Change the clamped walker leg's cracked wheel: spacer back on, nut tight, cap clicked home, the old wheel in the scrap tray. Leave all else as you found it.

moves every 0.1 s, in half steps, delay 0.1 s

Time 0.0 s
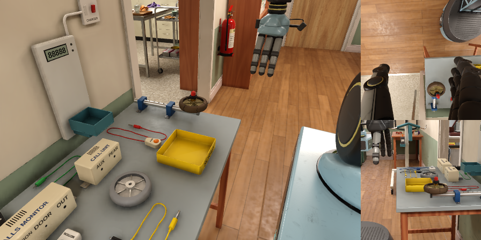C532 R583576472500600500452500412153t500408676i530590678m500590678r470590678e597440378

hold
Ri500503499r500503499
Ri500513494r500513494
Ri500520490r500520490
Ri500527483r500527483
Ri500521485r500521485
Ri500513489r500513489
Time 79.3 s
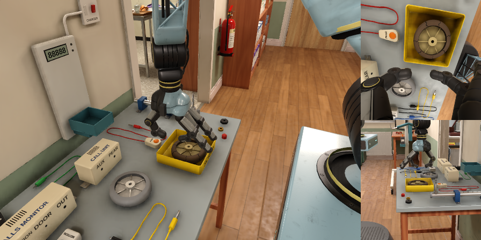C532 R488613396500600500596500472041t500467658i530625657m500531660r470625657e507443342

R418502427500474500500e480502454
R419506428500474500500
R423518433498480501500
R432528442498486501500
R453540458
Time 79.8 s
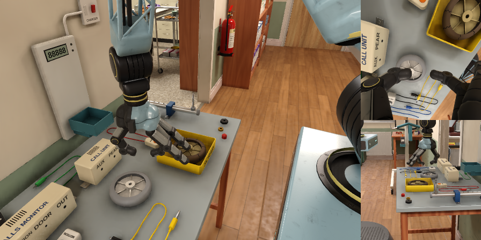C532 R468615378500600500600500492041t500467658i530625657m500531660r470625657e499445332

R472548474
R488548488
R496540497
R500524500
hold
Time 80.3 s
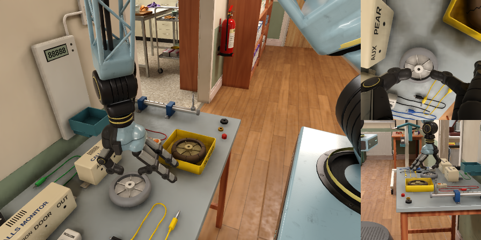C532 R463626373501600500600499494041t500467658i530625657m500531660r470625657e492452334

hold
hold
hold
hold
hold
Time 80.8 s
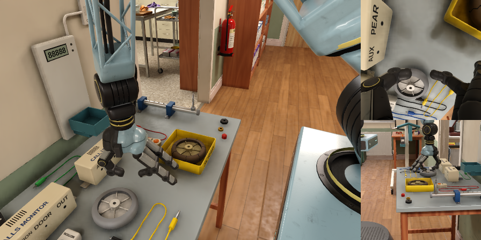C532 R463626373500600499600500494041t500467658i530625657m500531660r470625657e492452335

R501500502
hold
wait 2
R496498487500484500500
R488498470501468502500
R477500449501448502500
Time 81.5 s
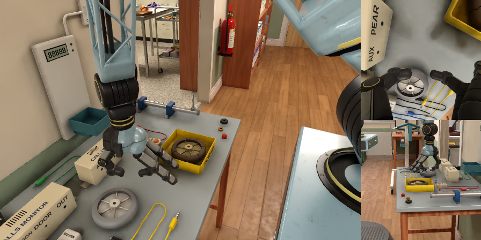C532 R463626372500600499600500500041t500467658i530625657m500531660r470625657e492451334

R472500438500436500500
R471500436500434500500
R474498442500442500500
R480500454500454500500
R483502464500464500500
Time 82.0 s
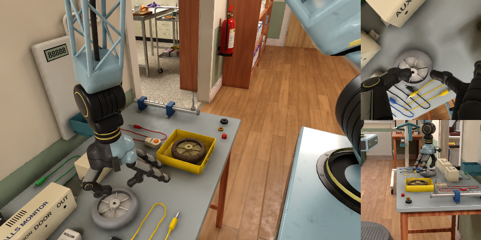C532 R456626357500600500587500549041t500467658i530625657m500531660r470625657e492450329

R492514479500478500500
R498526492
R500536500
R501536502
R500528500
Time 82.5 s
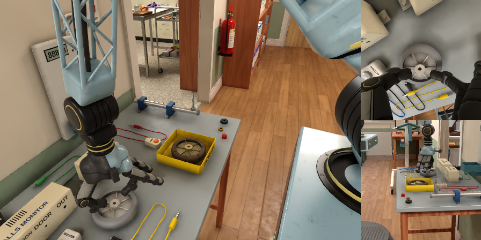C532 R455631354500600500580500560041t500467658i530625657m500531660r470625657e488455331

R500516500
R500508500
hold
hold
Rt500504500m500497500
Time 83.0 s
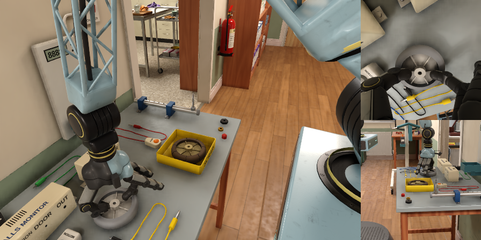C532 R455634353500600500580500560040t500467658i530625657m500531660r470625657e487456332

Rt500506500m500495500
hold
Rm500496500
Rt500503500m500496500
Rm500496500
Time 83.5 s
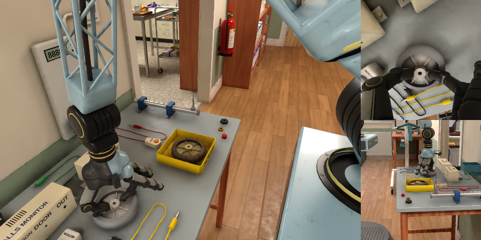C532 R455634353500600500580500560030t500472658i530625657m500525659r470625657e487456332

Rt500503500m500496501
Rt500504500m500496501
Rt500504500m500495501
Rt500505500m500495500
Rt500502499m500499499
Rt500506496i500497503m500489494r500498501
Rt500512493i500494505m500480488r500495504
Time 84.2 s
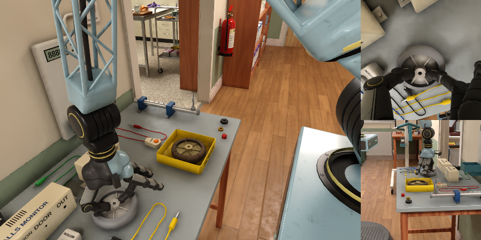C532 R455634353500600500580501560023t500474659i530625657m500520661r470625657e487456332

Rt500517490i500493506m500473483r500493506
R501498502i500492506r500492506
R501490502t500518491i500492506m500473484r500492506
R501484502i500492506r500492506
R500478500i500492505r500492505
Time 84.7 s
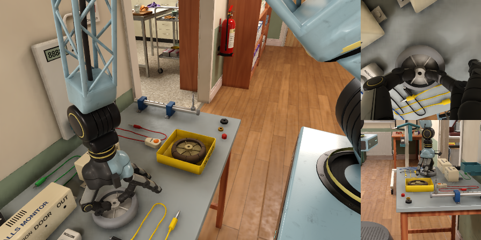C532 R455633354500600500580500560019t500476658i530614666m500518660r470614666e488455331

R500470500i500492505r500492505
R500456500i500492505m500472482r500492505
R502436499i500492505r500492505e542458482
R502418499i500492504r500492504e557448475
R502404504e567442470
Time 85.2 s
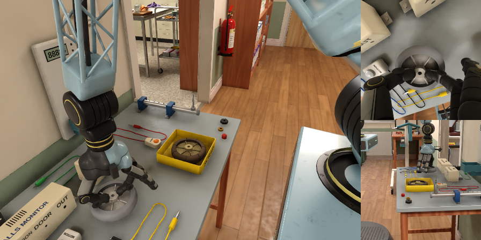C532 R455623354500600500580500560019t500476658i530601673m500518660r470601673e496447327

R504398509i500496502e573444467
R511404523i500497501r500497501
R518418542
R529438564
R538458584499504498500
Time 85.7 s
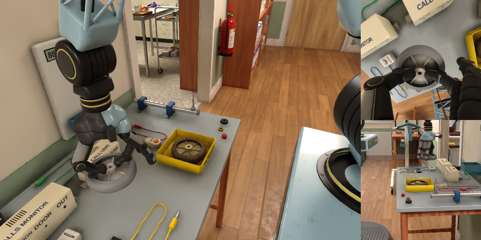C532 R458600359500600500580500560019t500476658i530595676m500518660r470595676e513435324

R546476595499508498500
R551488600500510500500
R552496602500512500500
R552498602500516500500
R550498603500518500500
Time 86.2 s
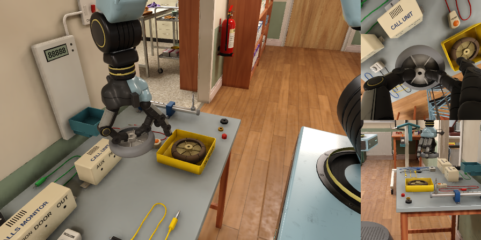C532 R469596383500600499585500553019t500476658i530595676m500518660r470595676e517434335

R550498603502520499500
R550496603502520499500
R550498603502520499500
R550498603500518500500
R552498602500518500500
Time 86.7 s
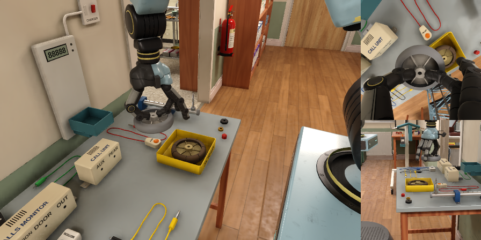C532 R481595409500600499592500538019t500476658i530595676m500518660r470595676e517438347

R552498602502520499500
R550498603502520499500
R550498603502518499500
R552498602500518500500
R552498602501520502500
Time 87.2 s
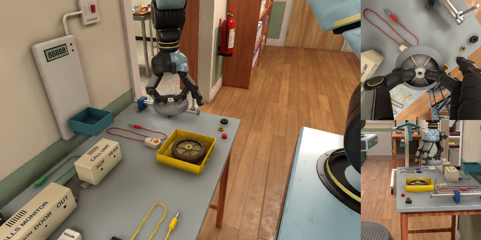C532 R494595435500600499597500523019t500476658i530595676m500518660r470595676e517443361

R549498601503520501500e509528560
R550498603502518499500e510530562
R550498603502518499500
R549500596500518500500
R544504590503516501500
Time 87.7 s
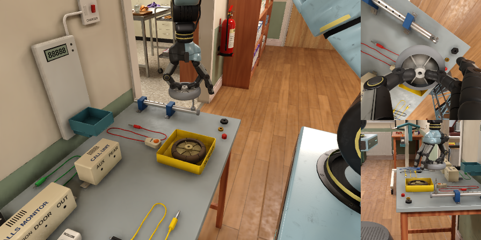C532 R506595461500600500600500506019t500476658i530595676m500518660r470595676e519451376

R537508576503512501500
R528514558502508499500
R519520535
R508526516
R502524504
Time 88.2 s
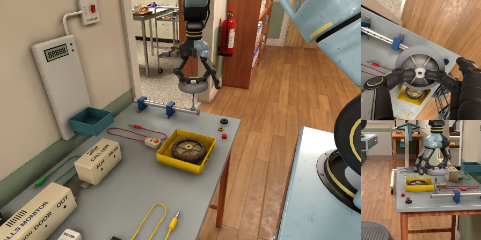C532 R513599476500600500600500499019t500476658i530595676m500518660r470595676e519459386

hold
R499502498
hold
hold
R497500499
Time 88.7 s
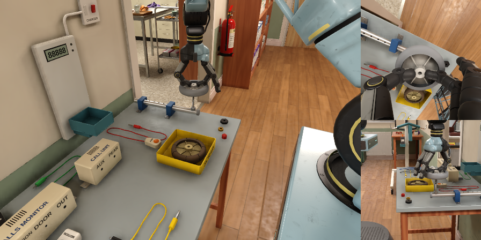C532 R513601476500600500600500499019t500476658i530595676m500518660r470595676e519459386

R496504497
R496508497
R497508499
R500508500
R500508500
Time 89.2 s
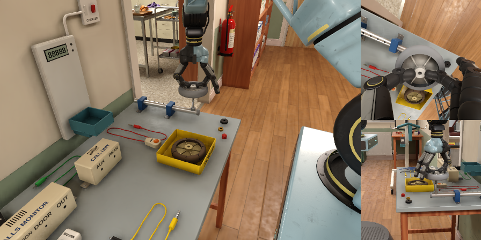C532 R512603476500600500600500499019t500476658i530595676m500518660r470595676e519460387

R500506500498500501500
R500502500
hold
hold
R500508500
R500522500
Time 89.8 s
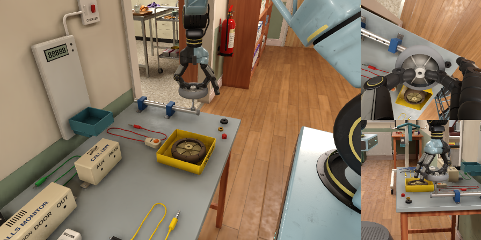C532 R512604476500600499600500499019t500476658i530595676m500518660r470595676e519461388

R500536500
R500542500
R499544498
R499546498
R500540500
